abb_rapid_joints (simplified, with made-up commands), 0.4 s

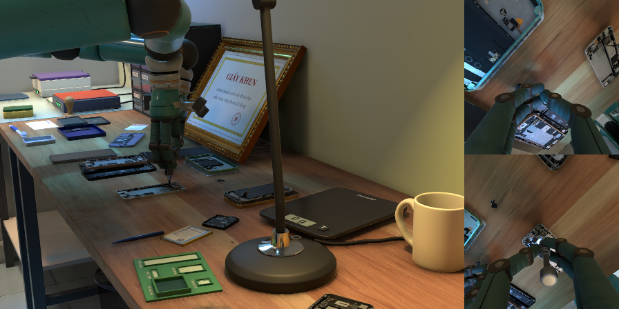R joints 117 51 -91 99 96 -75 -154, 507 -81 66, 1 0 -100, -69 -72 0, 4, tips 0 -10 145, 12 10 146, -12 12 145. L joints 103 39 -73 67 -78 90 -89, 549 66 34, -28 -12 -95, -70 -65 29, 0, tips 0 6 145, 12 -4 146, -12 -3 146. Torso joints 382. Base. Camera 71 -1256 391, 43 87 -25, 89 -45 -2
T_ROB_R: MoveAbsJ [117.3,51.3,-91.0,99.3,95.8,-75.1,-153.9], v10, fine, tool0;
T_ROB_R: g_MoveTo 3.7;
T_ROB_R: Set_thumb [0.0,-9.7,145.1];
T_ROB_R: Set_index [11.5,10.0,146.0];
T_ROB_R: Set_middle [-11.5,12.1,145.5];
T_ROB_L: MoveAbsJ [103.3,39.0,-73.5,66.6,-78.3,89.5,-88.9], v10, fine, tool0;
T_ROB_L: g_MoveTo 0.0;
T_ROB_L: Set_thumb [0.0,5.7,145.1];
T_ROB_L: Set_index [11.5,-3.9,146.2];
T_ROB_L: Set_middle [-11.5,-3.2,146.3];
Set_torso [382.2];
Set_base [0.0,0.0,0.0];

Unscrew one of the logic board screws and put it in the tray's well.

T_ROB_R: MoveAbsJ [117.9,51.7,-90.5,99.5,96.5,-75.9,-152.5], v30, fine, tool0;
T_ROB_R: g_MoveTo 0.0;
T_ROB_R: Set_thumb [0.0,3.3,139.1];
T_ROB_R: Set_index [11.5,3.0,143.0];
T_ROB_R: Set_middle [-11.5,-0.9,140.5];
T_ROB_L: Set_thumb [0.0,3.9,144.4];
T_ROB_L: Set_index [11.5,-2.4,145.4];
T_ROB_L: Set_middle [-11.5,-1.6,145.9];
